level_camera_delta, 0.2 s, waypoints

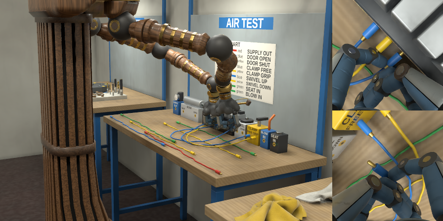R 329 557 2200, 18 98 10, -85 20 -48, 0, tips 0 35 115, 14 0 157, 0 -7 139, -9 0 156. L 274 597 2461, 6 92 38, 88 -23 42, 0, tips 0 -34 115, 14 0 164, 0 7 139, -13 0 164. Base. Camera 628, 0 20 98, 100 0 0

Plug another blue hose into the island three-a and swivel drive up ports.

R500500500t500499507i494500496m500494491r507500494 L500499500501502498500t500500507i493500500m500508489r507500499 B500500500
